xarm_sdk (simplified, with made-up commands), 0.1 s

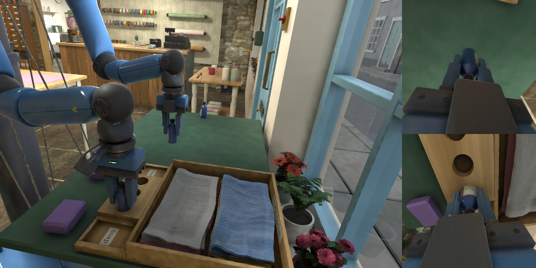R 480 -282 832, 0 0 -100, 100 -1 0, 31. L 505 33 874, 0 0 -100, -100 1 0, 32. Base. Camera 706 -673 1189, -13 91 -40, 98 17 6
right.set_servo_cartesian([480.5, -281.5, 831.9, -179.9, 0.0, 89.7])
right.set_gripper_position(282)
left.set_servo_cartesian([504.7, 33.2, 874.4, 179.9, -0.2, -90.6])
left.set_gripper_position(286)
base.move(0.0, 0.0, 0.0)

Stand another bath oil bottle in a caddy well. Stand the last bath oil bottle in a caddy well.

right.set_servo_cartesian([480.6, -281.6, 830.6, -179.9, 0.0, 89.7])
right.set_gripper_position(472)
left.set_servo_cartesian([504.6, 33.3, 874.7, 180.0, -0.2, -90.6])
left.set_gripper_position(251)
base.move(0.0, -0.1, 0.0)
